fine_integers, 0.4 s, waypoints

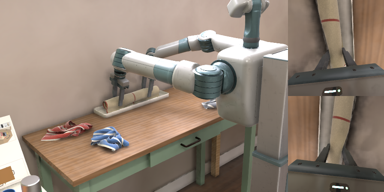R 844 -91 907, 26 0 -97, 97 -1 26, 50. L 846 129 908, 26 0 -97, -97 1 -26, 50. Base. Camera -717 1181 1622, 73 -59 -34, -64 -77 -4
84357,-9069,90701,20901,20763,2704,4979,84608,12903,90791,-20705,20926,-2780,5036,0,0,0

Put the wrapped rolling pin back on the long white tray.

83804,-9026,89970,20890,20749,2723,4622,84049,12923,90058,-20714,20889,-2791,4690,3,2,2
